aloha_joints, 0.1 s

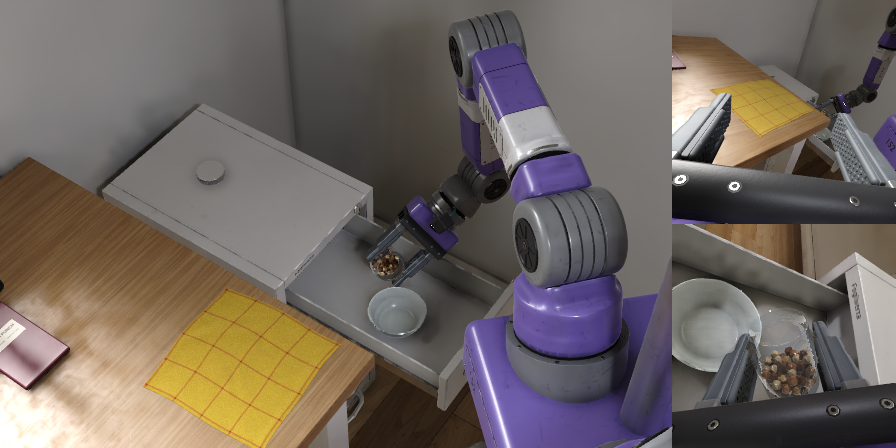R joints 84 56 -8 104 77 61 -54, 201 -474 89, 78 25 -57, 61 -45 65, 53. L joints 21 40 4 113 63 73 31, 421 56 387, 3 -100 -9, -100 -3 5, 94. Torso joints 109. Camera 409 611 1452, -8 -66 -75, -99 16 -4
[0.362, 0.703, 0.073, 1.964, 1.100, 1.266, 0.536, 1.00, 1.474, 0.985, -0.134, 1.817, 1.342, 1.058, -0.947, 0.56, 0.109]

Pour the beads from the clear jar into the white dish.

[0.362, 0.703, 0.073, 1.963, 1.100, 1.266, 0.537, 1.00, 1.466, 0.979, -0.136, 1.816, 1.335, 1.053, -0.953, 0.50, 0.109]
